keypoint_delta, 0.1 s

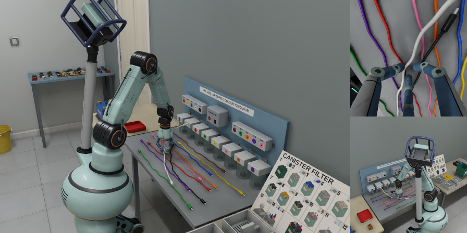R -56 841 1576, -1 100 0, 97 1 -23, 23, tips 0 -18 146, 17 10 147, -17 10 147. Base. Camera 871, 0 37 93, 100 0 0

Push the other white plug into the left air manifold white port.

R498505499511500502494500501t500501500i497499499m503498499 B500500500
